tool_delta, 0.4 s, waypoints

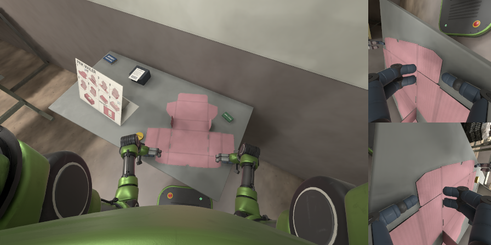R 213 949 234, -69 72 6, -72 -69 6, 43, tips 0 -30 129, 12 31 130, -12 31 130. L -166 949 267, 69 72 -6, -72 69 6, 44, tips 0 30 128, 12 -31 130, -12 -31 130. Base. Camera 971, 0 89 46, 100 0 0

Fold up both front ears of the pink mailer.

R501509508500500500506t500495501i500500500m500500500 L501491508501500500507t500507502i500500500m500500500 B500500500
